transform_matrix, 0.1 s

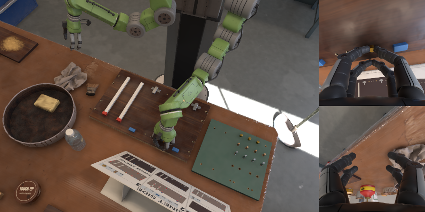R 216 -595 95, 24 -24 -94, 68 73 -1, 72, tips 18 -44 146, 18 44 146, -18 44 146, -18 -44 146. L 600 34 37, 16 -5 -99, 39 92 1, 5, tips 19 10 146, 18 -12 146, -18 -4 145, -18 5 146. Base. Camera 983 112 1064, -48 -12 -87, -30 95 3
right matrix: -0.690 0.681 0.243 0.216 0.639 0.732 -0.237 -0.595 -0.340 -0.008 -0.941 0.095; gripper: 0.072; thumb: 0.018 -0.044 0.146; index: 0.018 0.044 0.146; middle: -0.018 0.044 0.146; ring: -0.018 -0.044 0.146
left matrix: -0.907 0.390 0.160 0.600 0.387 0.921 -0.053 0.034 -0.168 0.014 -0.986 0.037; gripper: 0.005; thumb: 0.019 0.010 0.146; index: 0.018 -0.012 0.146; middle: -0.018 -0.004 0.145; ring: -0.018 0.005 0.146
base: 0.000 0.000 0.000

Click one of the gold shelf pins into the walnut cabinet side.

right matrix: -0.690 0.681 0.244 0.216 0.639 0.732 -0.237 -0.595 -0.340 -0.008 -0.940 0.095; gripper: 0.073
left matrix: -0.907 0.391 0.159 0.600 0.387 0.920 -0.052 0.033 -0.167 0.015 -0.986 0.036; gripper: 0.000; thumb: 0.019 0.007 0.145; index: 0.018 -0.008 0.144; middle: -0.018 -0.001 0.143; ring: -0.018 0.002 0.144
